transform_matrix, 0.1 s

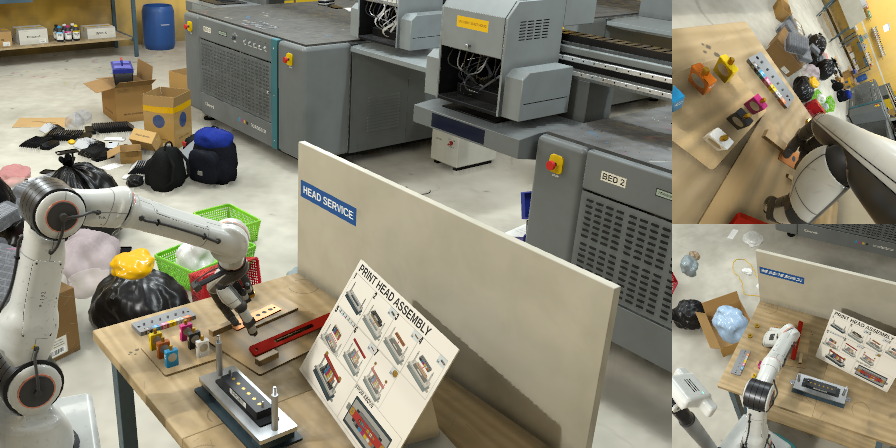R 558 226 41, 37 -12 -92, -22 95 -21, 48, tips 21 19 176, 21 114 178, 9 62 105, -14 57 94, -30 56 85. Base. Camera 142 -1492 1055, 33 86 -39, 94 -35 3
matrix: -0.901 -0.224 0.372 0.558 -0.286 0.951 -0.119 0.226 -0.327 -0.213 -0.920 0.041; gripper: 0.048; thumb: 0.021 0.019 0.176; index: 0.021 0.114 0.178; middle: 0.009 0.062 0.105; ring: -0.014 0.057 0.094; little: -0.030 0.056 0.085
base: 0.000 0.000 0.000

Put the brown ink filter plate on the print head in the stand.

matrix: -0.901 -0.228 0.370 0.551 -0.291 0.948 -0.125 0.212 -0.323 -0.220 -0.921 0.041; gripper: 0.047; thumb: 0.021 0.019 0.177; index: 0.022 0.112 0.178
